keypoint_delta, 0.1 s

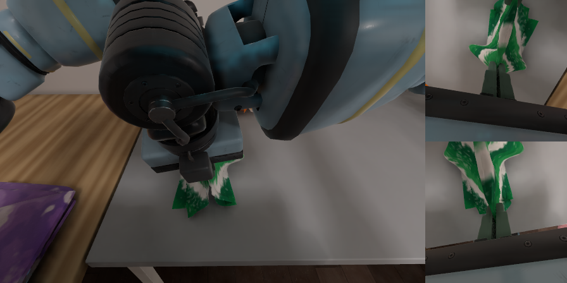R -10 245 203, 13 94 32, 98 -17 8, 3. L -22 204 314, 18 97 -16, -98 17 -8, 2. Base. Head 0 42. Camera 366, 0 67 74, 100 0 0

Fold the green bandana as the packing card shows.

R500497501497500500506498502 L499497500497500500506498501 B500500500
